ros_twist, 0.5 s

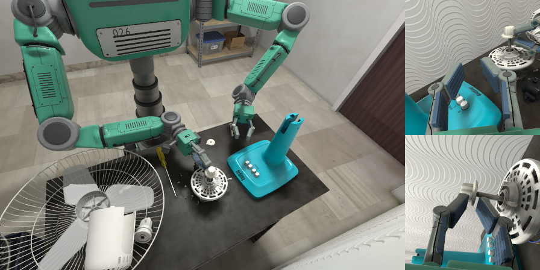R 572 25 133, 99 15 -1, -1 0 -100, 14. L 532 190 153, 80 -59 -6, -60 -80 0, 25. Base. Camera 839 -172 649, -56 36 -75, 48 88 6

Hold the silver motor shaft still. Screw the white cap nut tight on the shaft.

right_twist: {linear: {x: -0.012, y: -0.015, z: 0.037}, angular: {x: -0.07, y: 0.57, z: -0.02}}
right_gripper: {position: 0.036}
left_twist: {linear: {x: 0.000, y: 0.000, z: 0.000}, angular: {x: 0.00, y: 0.00, z: 0.00}}
left_gripper: {position: 0.025}
cmd_vel: {linear: {x: 0.000, y: 0.000}, angular: {z: 0.000}}
